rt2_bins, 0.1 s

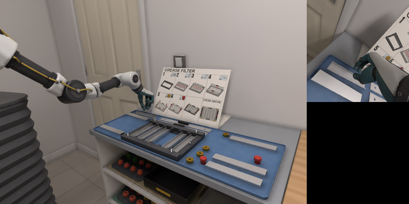R 628 -399 904, 0 0 -100, 96 -27 0, 7, tips 15 35 125, 24 57 125, 6 58 125, -10 40 66, -22 39 59. Base. Camera -330 -943 1284, 85 43 -30, 43 -90 -7

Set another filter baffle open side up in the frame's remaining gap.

0 129 128 128 128 127 128 235 128 128 128 128 128 128 128 128 128 128 128 128 128 128 128 128 128 128
